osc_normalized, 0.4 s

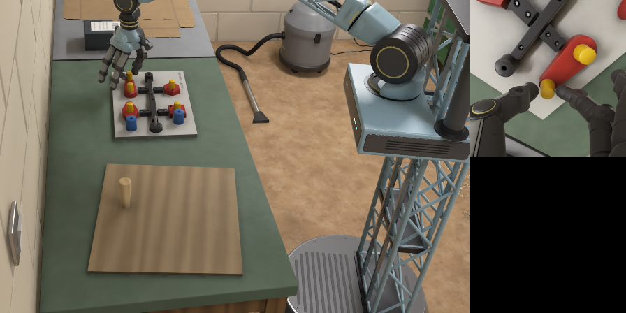R 872 -344 921, 2 -1 -100, 62 78 0, 25, tips 0 -26 175, 30 99 175, 0 23 178, -30 98 175. Base. Camera 540 1535 2031, -3 -79 -61, -100 -3 9

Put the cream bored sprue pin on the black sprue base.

[-0.027, 0.158, 0.193, 0.000, 0.000, 0.000, 0.66, 0.000, 0.002, 0.006, 0.000, 0.082, -0.067, 0.000, 0.000, 0.000, 0.000, 0.090, -0.064, 0.000, 0.000, 0.000]
